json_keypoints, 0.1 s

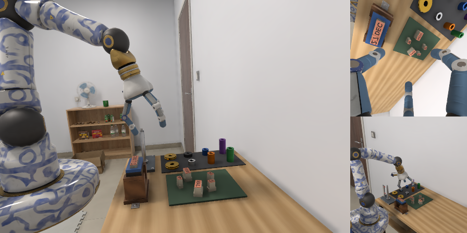R 430 -28 225, 34 -3 -94, 94 -5 34, 97, tips 0 -59 147, 48 28 146, -48 28 147. Base. Camera 413 -584 340, 15 97 -18, 99 -16 -6
{"arm": {"points": [389.1, -24.6, 337.7, 374.4, -24.7, 205.0, 484.6, -30.9, 244.6], "thumb": [0.0, -58.7, 146.6], "index": [48.2, 27.8, 146.4], "middle": [-48.2, 27.7, 146.6]}, "base": [0.0, 0.0, 0.000]}

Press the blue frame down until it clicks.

{"arm": {"points": [399.2, -24.2, 347.5, 407.0, -26.5, 214.5, 508.2, -31.9, 271.1], "thumb": [0.0, -56.8, 146.7], "index": [47.9, 27.6, 146.3], "middle": [-47.6, 27.7, 146.4]}, "base": [-0.1, 0.0, 0.000]}
